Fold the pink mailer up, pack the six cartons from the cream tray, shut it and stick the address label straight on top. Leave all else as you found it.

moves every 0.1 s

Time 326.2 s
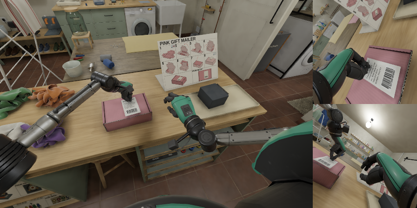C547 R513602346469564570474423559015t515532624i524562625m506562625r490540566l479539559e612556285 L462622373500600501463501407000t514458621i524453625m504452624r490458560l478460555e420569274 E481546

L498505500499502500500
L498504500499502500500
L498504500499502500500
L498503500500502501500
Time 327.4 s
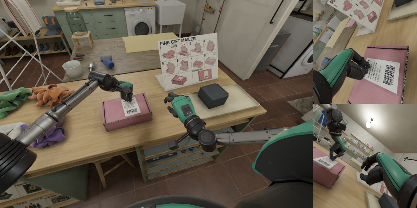C547 R513602346469564570474423559015t515532624i524562625m506562625r490540566l479539559e612556285 L462622373500600501453501412000t514458621i525452625m504451625r490458560l478460555e420568274 E481546

L499504500499504500500
Li501498501
L499504500500501500500
Lm500498501
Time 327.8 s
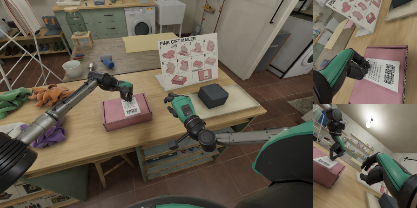C547 R513602346469564570474423559015t515532624i524562625m506562625r490540566l479539559e612556285 L462622373501600501451501413000t514458621i525452625m504451625r490458560l478460555e420568274 E481546

Lt499500501i500499501
hold
L499500499
L499494499499500501500
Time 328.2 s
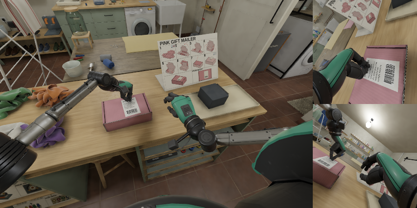C547 R513602346469564570474423559015t515532624i524562625m506562625r490540566l479539559e612556285 L462622373500600500451500413000t514458622i525452625m504450625r490458560l478460555e420568274 E481546

L503491491499499500500
L509493475500497500500t499500500
L511502469500496500500
L507510480t499499500i500499500m500501500e490507489
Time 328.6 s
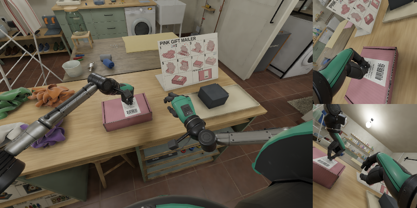C547 R513602346469564570474423559015t515532624i524562625m506562625r490540566l479539559e612556285 L465621364500600501454500411000t513458622i525452625m504449626r490458560l478460555e414571269 E481546

L503512494i499500500
L500508501
L500501501
L499493499
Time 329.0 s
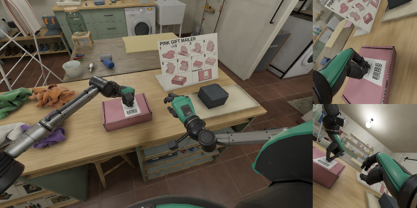C547 R513603346469564570474423559015t515532624i524562625m506562625r490540566l479539559e612556285 L465622364500600500454500411000t513459622i524452625m504451625r490458560l478460555e414571269 E481546

L503490490
L510492474i500501500
L513502469m501501499
L508511480
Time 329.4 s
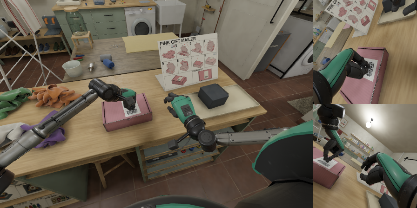C547 R513602346469564570474423559015t515532624i524562625m506562625r490540566l479539559e612556285 L469621355500600500454500411000t513458622i524452625m504450626r490458560l478460555e410573265 E481546

L502514494
R500500501
hold
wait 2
L499496500
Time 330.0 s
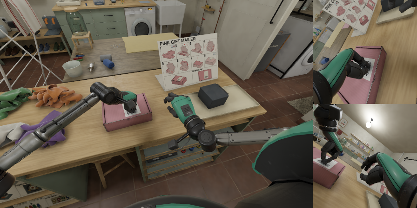C547 R513602346469564570474423559015t515532624i524562625m506562625r490540566l479539559e612556285 L469623355500600500454500411000t513459622i524452625m505451625r490458560l478460555e410574264 E481546

L501489500
L511489504
L521496506
L519507505
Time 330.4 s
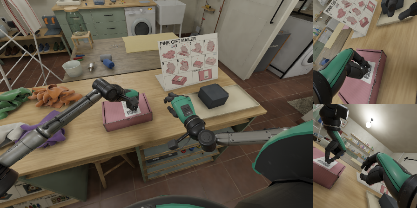C547 R513602346470564570474423559015t515532624i524562625m506562625r490540566l479539559e612556285 L473620356500600500454500411000t513459622i524452625m505450625r490458560l478460555e413573266 E481546

L509513502
L501512500
L499504499
L499496499
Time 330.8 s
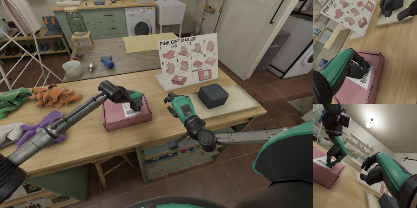C547 R513602346469564570474423559015t515532624i524562625m506562625r490540566l479539559e612556285 L475623357500600501454500411000t513459622i524452625m505450625r490458560l478460555e415574267 E481546

L498489502
L492489521e505488512
L486496536
L488506531
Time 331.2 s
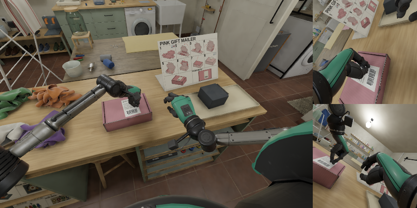C547 R513602346469564570474423559015t515532624i524562625m506562625r490540566l479539559e612556285 L472620364500600500454500411000t513459622i524452625m505450625r490458560l478460555e417571271 E481546

L495512514
L499510502
L500504499t499498500
L499497498t499498500
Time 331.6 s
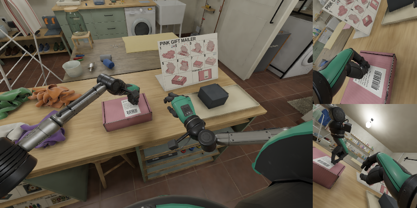C547 R513602346469564570474423559015t515532624i524562625m506562625r490540566l479539559e612556285 L471622368500600500454500411000t513459622i524452625m505450625r490458560l478460555e420570273 E481546

L498491502
L491491521
L486496537
L488506530
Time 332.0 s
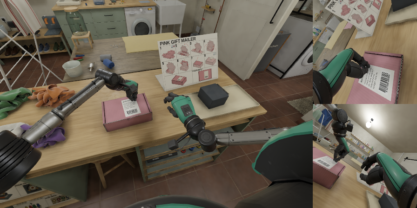C547 R513602346470564570474423559015t515532624i524562625m506562625r490540566l479539559e612556285 L468620374500600500454500411000t513458623i524452625m505449626r490458560l478460555e424567276 E481546

L495512513
L499511502
L499505499
L499498499t501484494i498506498m499507497
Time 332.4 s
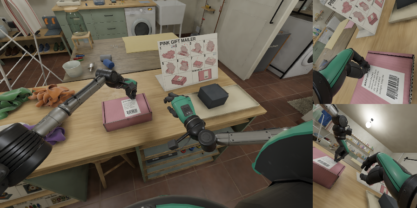C547 R513602346469564570474423559015t515532624i524562625m506562625r490540566l479539559e612556285 L467622378500600500454500411000t513459623i524452625m505450625r490458560l478460555e428566279 E481546

L497492499t504471486i496513494m499514492
L488491496t506465480i494517491m499518489r500499498l501499498
L478495491t506468481m499518488r500499497
L471500487i497517490
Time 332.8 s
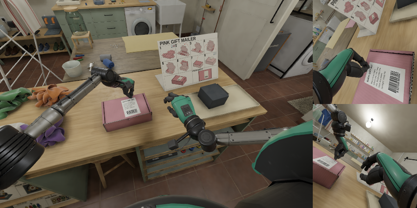C547 R513602346469564570474423559015t515532624i524562625m506562625r490540566l479539559e611556284 L463620376500600500454500411000t513453621i522454624m507449626r490458559l479459553e423566276 E481546

L472501488t506470481i496515491m496519487r500499498l500499498
L482507492i495514492r499499498
L493512498i496513493m496518488e496502497
L500511500t505478487i497510495m497515491r499499498l500499498e501500500
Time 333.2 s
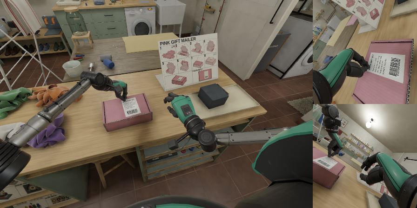C547 R513602346469564570474423559015t515532624i524562625m506562625r490540566l479539559e612556285 L455622373500600500454500411000t514452621i523454624m507449625r490457556l478458551e417568273 E481546

L500505500t504485491i499507497m497510494r500499498
L499498499t503493496i501503499m497505498r500499498l500499498
L500492497t503502499i502499501m499501500r500499498l499499498
L506491481t501508501i501496501m502497502r500500499l500501500
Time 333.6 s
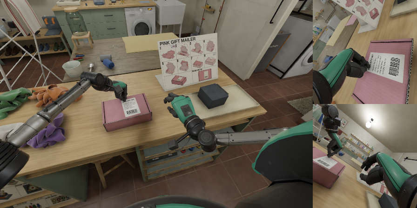C547 R513603346469564570474423559015t515532624i524562625m506562625r490540566l479539559e612556284 L455621372500600500454500411000t515452620i525452625m503451625r490456554l478457549e416568272 E481546

L514496464t501507501r500501502l501502503
L511507467r500502504l502502504
L506512484r500502505l501501504
L501511497m501500500l501501503
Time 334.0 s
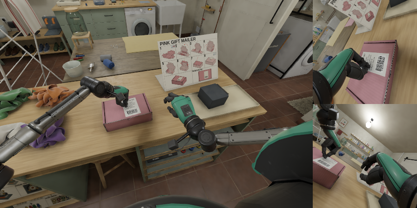C547 R513602346469564570474423559015t515532624i524562625m506562625r490540566l479539559e612556285 L459622363500600501454500411000t514457620i524454624m504449626r490458558l478459552e410572266 E481546

L501505501
L500497500r500500501
L502490496
L508490479i502495502l500500501
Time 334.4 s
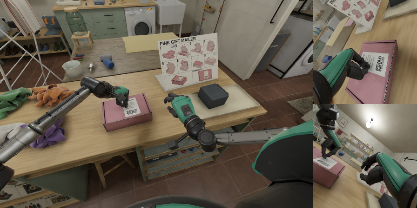C547 R513603346469564570474423559015t515532624i524562625m506562625r490540566l479539559e612556284 L459621362500600500454500411000t514458620i524454624m505449626r490458560l479460554e410571266 E481546

L515496464t501502501
L513508469t501502500m500501500e488508484
L506514486e496505493
L501512498t502487495i498506498m499507496r500500501
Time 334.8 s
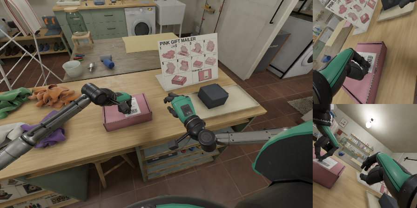C547 R513602346469564570474423559015t515532624i524562625m506562625r490540566l479539559e612556285 L463622352500600500454500411000t515459621i526450626m505450626r490458560l478460555e405574261 E481546

Lt504473488i495513494m499514491r500500499l501500499
Lt505467482i494516491m499516489r500500498l500499498
Lt503478488i495511494m499511493
L498504499t500488493i497506497m498507496r500499497l500499498
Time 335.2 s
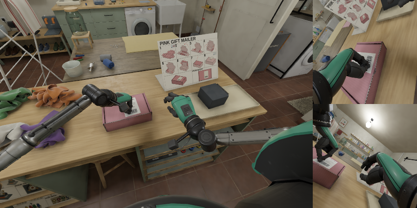C547 R513602346469564570474423559015t515532624i524562625m506562625r490540566l479539559e612556285 L464623352500600501454501411000t517451619i525452625m507453623r490458559l478459553e405574260 E481546

Lt499496497i499503499m498502499l500499498
Lt498505501i499498501m499499501r500499497l500499498
L497493499500498500500t499509503i500495502m501495503r500500499l500500499
L494474497501495500500t498521504i502485504m501483504r500501502l501502502
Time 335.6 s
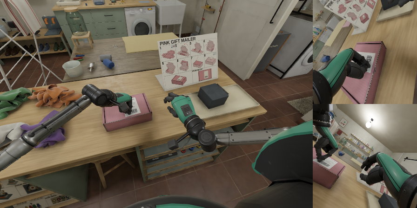C547 R513602346469564570474423559015t515532624i524562625m506562625r490540566l479539559e612556285 L463622352500600500455500411000t516451618i526450625m505454624r490457556l478458551e405574260 E481546

L488459491503491500500t497534504i503473504m500474504r500502507l501502506
L479456482504487499500t497534503i500473501m500474502r500502509l501502507
L470465473504485499500t499521501i499481500m501479500
L464472468504486499500t501509501i498488499m501488499r500500504l500501503
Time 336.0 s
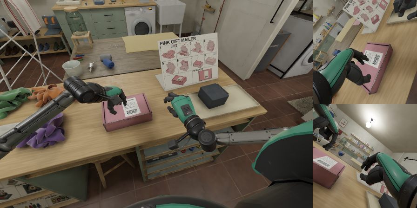C547 R513602346469564570474423559015t515532624i524562625m506562625r490540566l479539559e612556284 L456607346501600506469506405048t513487622i527422628m505424627r490460565l479461558e396571253 E481546

L461480467503487499500t501502501i498497498
L459485467503488499500m501499499e470486458
L458489466502489499500t501499500
L458491465502491499500t501499500i499500499
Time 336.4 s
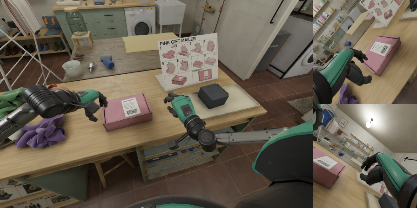C547 R513602346469564570474423559015t515532624i524562625m506562625r490540566l479539559e612556284 L440600333501599511486511402054t514489623i525419626m506419626r490460566l478461559e385567237 E481546

L458493465502491499500
L457495465502491499500t500499501
L466497472501493500500t501499501i499501499
L482498485i499501500
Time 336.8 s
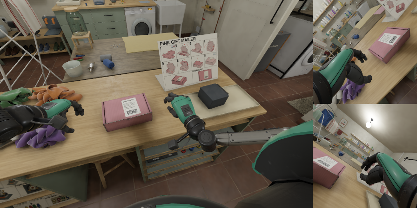C547 R513602346469564570474423559015t515532624i524562625m506562625r490540566l479539559e612556285 L424598320500599515498515401053t515488624i524419625m506419626r490460566l478461559e377557217 E481546

hold
hold
hold
hold
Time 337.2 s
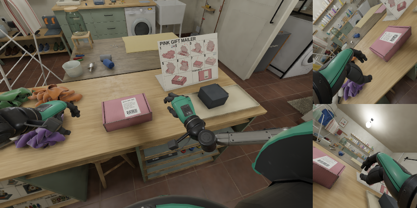C547 R513603346469564570474423559015t515532624i524562625m506562625r490540566l479539559e612556284 L423597319500599514498514401052t515487624i523420626m506419626r490460566l478461559e376555216 E481546

hold
R501495500t500494500i500506500m500506500
R502491501t500488500i500512500m500512500 L500500500
R503489501t500483500i500516500m500516500
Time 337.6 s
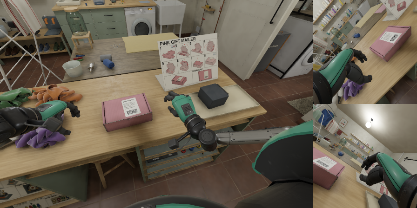C547 R514601347470564570474423559025t515527624i524567625m506567625r490540566l479539559e612555284 L423597319500599514498514401052t515487624i523420626m506419626r490460566l478461559e376556216 E481546

R503489501t500484500i500516500m500516500
R503489501t500489500i500510500
R503488501m500505500
R503489501
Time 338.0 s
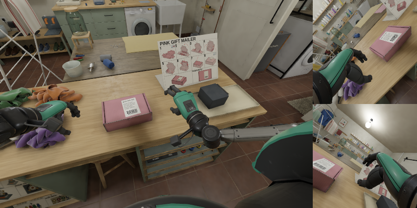C547 R515597347469564570474423559056t515511624i524582625m506583625r490540566l479539559e614551284 L423598319500599514498514401052t515487624i523420626m506419626r490460566l478461559e376556216 E481546

R503489501
R501493500
hold
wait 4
R501499499
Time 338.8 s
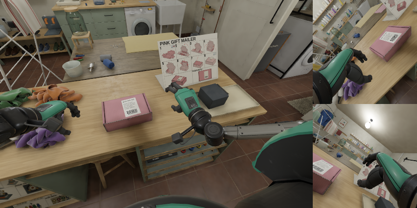C547 R516594347469564570474423559057t515511624i524583625m506583625r490540566l479539559e614549283 L423598319500599514498514401052t515487624i523420626m506419626r490460566l478461559e376556216 E481546

hold
hold
hold
hold
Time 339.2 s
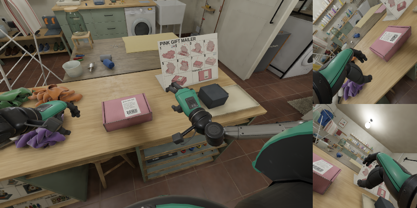C547 R516593347470564570474423559057t515511624i524583625m506583625r490540566l479539559e615549283 L423598319500599514498514401052t515487624i523420626m506419626r490460566l478461559e376556216 E481546

hold
hold
hold
hold
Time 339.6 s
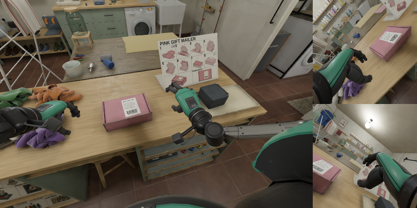C547 R516593347469564570474423559057t515511624i524583625m506583625r490540566l479539559e615549283 L423598319500599514498514401052t515487624i523420626m506419626r490460566l478461559e376556216 E481546

hold
hold
hold
hold
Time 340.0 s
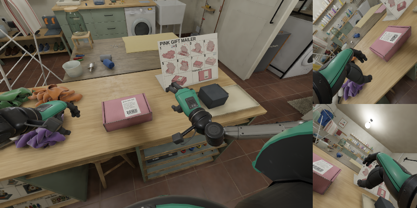C547 R516593347469564570474423559057t515511624i524583625m506583625r490540566l479539559e615549283 L423598319500599514498514401052t515487624i523420626m506419626r490460566l478461559e376556216 E481546

done
